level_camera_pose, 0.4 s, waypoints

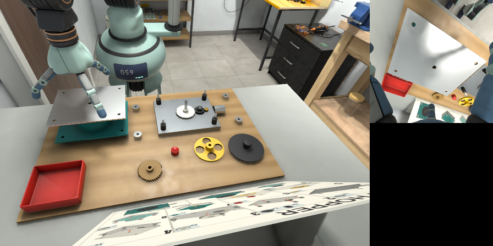R -252 355 440, 0 100 -1, 98 0 21, 142, tips 0 -109 127, 95 55 129, -95 55 129. Base. Camera 470, 3 71 71, 100 -5 0
R437589360500600499598500521142t500500500i500500500m500500500 B500500500

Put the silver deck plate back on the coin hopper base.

R437600360500600500598500520142t500515513i486492510m513492510
